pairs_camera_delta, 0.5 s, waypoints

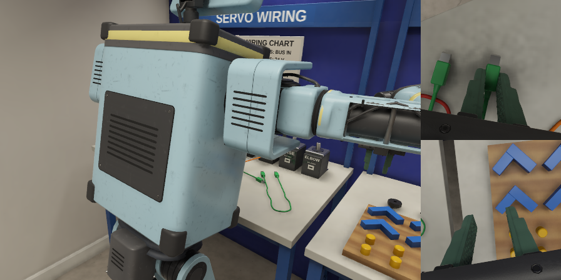R 483 78 824, 14 81 57, 85 20 -49, 36. L -345 33 1429, -51 84 19, -21 -34 92, 15. Base. Camera 566, 2 -94 -34

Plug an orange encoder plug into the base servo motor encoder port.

R: position x=+0 y=+0 z=+0 rotation rx=+0.0 ry=-0.3 rz=+0.1 | L: position x=+5 y=-23 z=-7 rotation rx=+0.3 ry=-0.2 rz=-0.3 grip=-15 | base forward=+0 left=+0 turn_left=+0.0
